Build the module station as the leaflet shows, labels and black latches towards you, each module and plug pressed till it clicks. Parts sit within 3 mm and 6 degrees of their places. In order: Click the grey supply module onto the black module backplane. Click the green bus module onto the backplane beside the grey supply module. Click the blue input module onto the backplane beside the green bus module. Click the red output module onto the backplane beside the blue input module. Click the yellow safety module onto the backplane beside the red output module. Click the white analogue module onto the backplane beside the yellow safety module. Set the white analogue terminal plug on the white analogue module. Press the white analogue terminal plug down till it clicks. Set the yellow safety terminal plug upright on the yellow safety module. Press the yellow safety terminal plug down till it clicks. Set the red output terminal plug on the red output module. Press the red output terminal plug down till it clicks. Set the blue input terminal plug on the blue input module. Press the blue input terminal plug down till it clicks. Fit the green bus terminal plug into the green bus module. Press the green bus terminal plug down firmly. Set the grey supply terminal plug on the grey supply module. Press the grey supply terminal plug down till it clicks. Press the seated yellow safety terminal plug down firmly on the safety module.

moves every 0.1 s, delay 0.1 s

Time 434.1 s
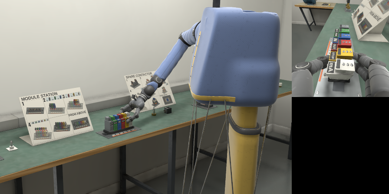C514 R467692852441561447434501575052t500462676i515536678m485536678e575571960

Rt500519496i500485497m500485497
Rt500517496i500486497m500486497
Rt500516496i500487497m500487497
Rt500515496i500488497m500488497
Rt500515497
Rt500514497i500489498m500489498
hold
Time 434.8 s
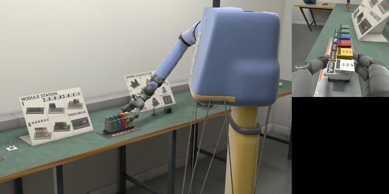C514 R467692852441561447433501575053t500461677i515537678m485537678e575571960

R501495500
R501494500t500513497
R501494499
R501494499
hold
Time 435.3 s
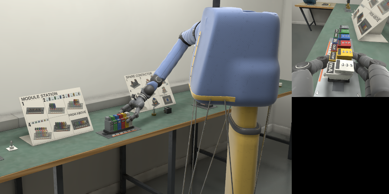C514 R467691852441561447433500575053t500461677i515537678m485537678e575570960

hold
hold
R502498499
R502500499
R503502499
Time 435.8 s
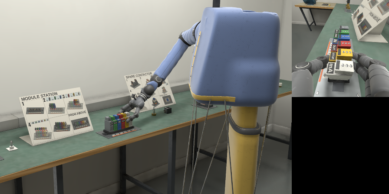C514 R467691852441560447433500575053t500461677i515537678m485537678e575571960

R503504499
hold
hold
R502502499
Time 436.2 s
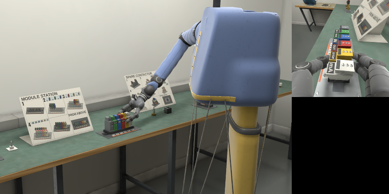C514 R467692852440560447433500575053t500462676i515537678m485537678e575571960

R502500499t500509498i500492498m500492498
Rt500503500i500497500m500497500
Rt500499500i500501500m500501500
Rt500498500i500502500m500502500
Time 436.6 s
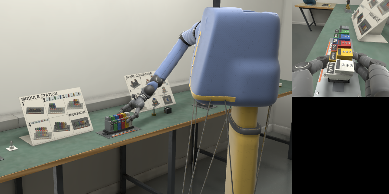C514 R467692852441560447433500575055t500460677i515538678m485538678e575571960

Rt500497500i500503500m500503500
Rt500496500i500504500m500504500
Rt500490500i500511500m500511500
Ri500509500
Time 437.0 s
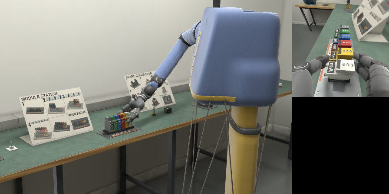C514 R467692852441560447433500575070t500453677i515545679m485545678e575571960

Rm500507500
hold
hold
hold
R501486499
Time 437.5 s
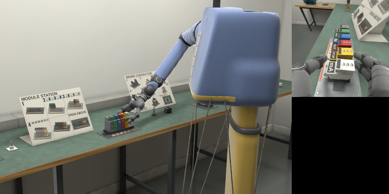C514 R467692852441561447433501575078t500449677i515549678m485549678e575571960

R501474499
R501467499501500501500
R500468500503499501500t500504500i500496500m500496500
R499474502508496501500t500505500i500495500m500495500
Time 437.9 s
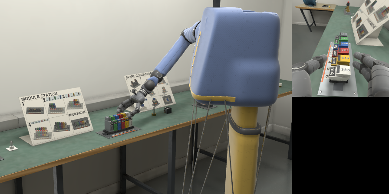C514 R467678852441562448433497574075t500451677i515548678m485548678e579564962

R497482503512494502500t500505500
R496487504514493503500t500505500i500495500m500495500
R497489504514493503500t500501500i500499500m500499500
R498492503511494502500t500512498i500491498m500491498
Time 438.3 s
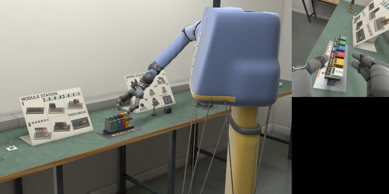C514 R465674855443569456426480564066t500456677i515543678m485544678e580560962

R499494501507496501500t500502500i500497500m500497500
R500496500t500512498i500490499m500490499
Rt500497501i500502501m500501501
Rm500502500
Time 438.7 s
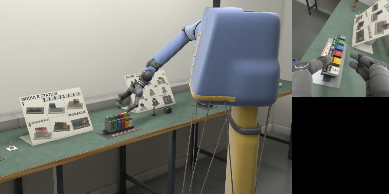C514 R465673855444571457425477562050t500464676i515536678m485537678e580560962

Rt500494501
Ri500502500
hold
R500498499
R494498503
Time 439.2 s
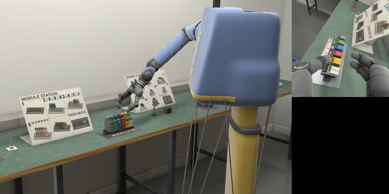C514 R465673855444571457425478562060t500458677i515540678m485541678e580560962

R487497508
R485499510
R487501509
R493504504
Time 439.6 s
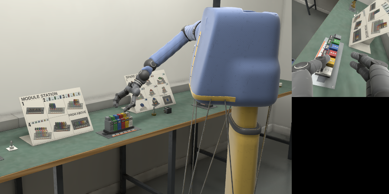C514 R458673860444571457424478562060t500458677i515541678m485541678e578561962

R499507501e495500499
R502508498
R502507497
R504511498501500500500
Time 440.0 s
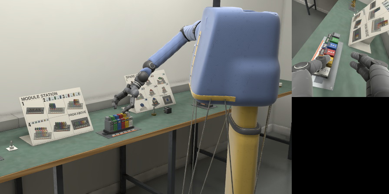C514 R459676859444570456424478562057t500462675i515541678m485541678e576561962

R503514499t500497501
R501516500t500494502
R500518501t500491503
Rt500489504
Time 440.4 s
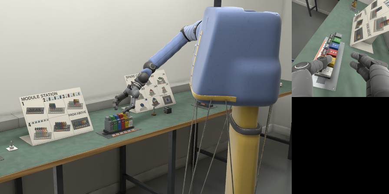C514 R460677859445570454424481562053t500466674i515541678m485541678e576562962

Rt500487504
Rt500486505
Rt500484505
R498516500t500483505
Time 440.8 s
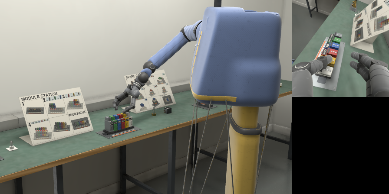C514 R460676859446570454424482562054t500465674i515541678m485541678e576562962

R497511501t500482505
R496505501t500481504
R497499500t500482503
R500493497t500484502
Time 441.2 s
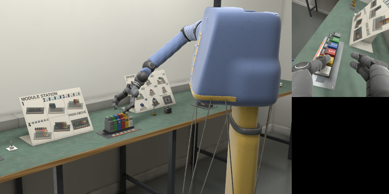C514 R459675860445571455424481562062t500456678i515541678m485541678e577561962

R511485489
R520478482t500493500
R517483486t500507499
R507493495t500512498
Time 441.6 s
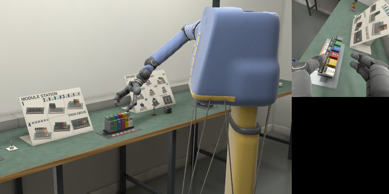C514 R464669855444571457424477562072t500446679i515541678m485541678e580558962

Rt500511498
R499500500
Rt500503499
hold
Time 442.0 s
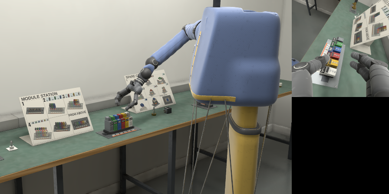C514 R463669856444571457424477561061t500457677i515541678m485541678e580558962

R502490498t500501500
R502475498
R503463496
R507458492
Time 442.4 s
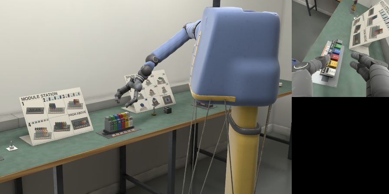C514 R464660855444571457425477562060t500458676i515541678m485541678e583554963

R512458486t500491500i500509500m500508500
R518461479t500485500i500515500m500515500
R520468478
R518474480
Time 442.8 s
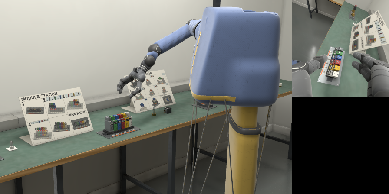C514 R471643848444571457425477562084t500446677i515552678m485552678e587550963

R512482486
R505492493
R501498498
hold
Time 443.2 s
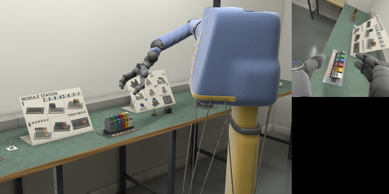C514 R474639844444571457425477562090t500443676i515555678m485555678e587549963

hold
hold
hold
hold
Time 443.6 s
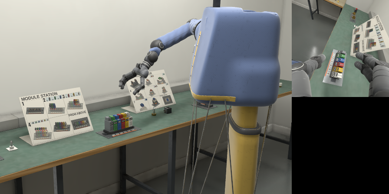C514 R474639844444571457424477561090t500443676i515555678m485555678e587549963

hold
hold
hold
hold
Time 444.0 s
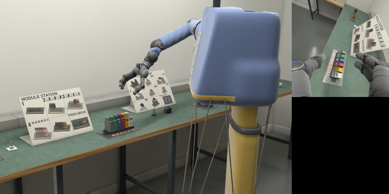C514 R474639844444571457424477561090t500443676i515555678m485555678e587549963

done
